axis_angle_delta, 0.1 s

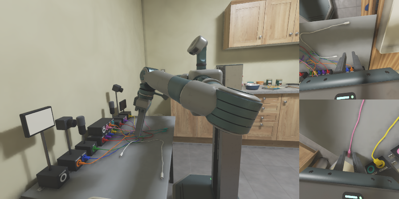R 587 -401 826, 14 -25 -96, 87 48 0, 28. L 403 439 1023, 27 0 -96, 0 100 0, 23. Base. Camera 235 1039 1301, 17 -96 -20, -99 -16 -6

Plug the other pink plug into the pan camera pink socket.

right position: 0.1 -0.2 -0.8; rotation: 0.08 -0.88 0.47 0.1
left position: 0.0 0.0 0.0; rotation: -0.98 0.18 0.06 0.1
base: 0.0 0.0 0.0
